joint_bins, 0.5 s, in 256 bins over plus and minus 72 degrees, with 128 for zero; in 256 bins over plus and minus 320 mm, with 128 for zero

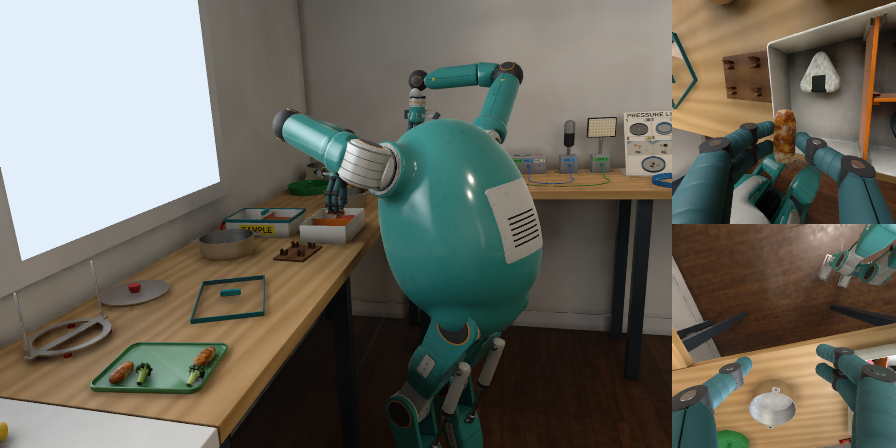R joints 20 127 9 107 -54 83 95, 398 -388 244, 8 3 -100, -34 94 0, 70, tips 0 -44 146, 12 43 147, -12 43 147. L joints 124 26 -94 87 -65 101 13, 400 21 103, -17 44 -88, 32 -82 -47, 20, tips 0 19 145, 12 -17 147, -12 -17 146. Torso joints 437. Base. Camera -839 1177 507, 71 -66 -26, -69 -72 -7

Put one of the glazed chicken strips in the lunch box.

128 128 128 128 128 128 128 141 128 128 128 128 128 128 128 128 128 120 124 124 128 121 121 129 10 128 128 128 128 128 128 128 128 128 128 128 128 128
